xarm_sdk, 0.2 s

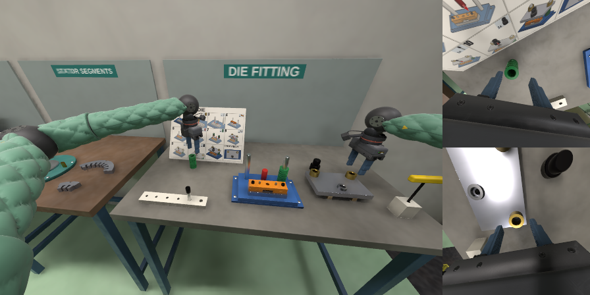R 736 -463 95, 0 0 -100, 99 11 0, 55. L 752 251 115, 0 -1 -100, -61 -79 1, 56. Base. Camera 152 14 471, 86 14 -49, 16 -99 0
right.set_servo_cartesian([736.3, -463.1, 94.9, 179.9, -0.2, 96.3])
right.set_gripper_position(427)
left.set_servo_cartesian([751.9, 250.6, 114.6, 179.6, 0.0, -37.8])
left.set_gripper_position(430)
base.move(0.0, 0.0, 0.0)

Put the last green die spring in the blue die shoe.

right.set_servo_cartesian([736.4, -463.3, 94.8, 179.9, -0.2, 96.3])
left.set_servo_cartesian([753.3, 261.8, 104.6, 179.7, 0.0, -37.4])
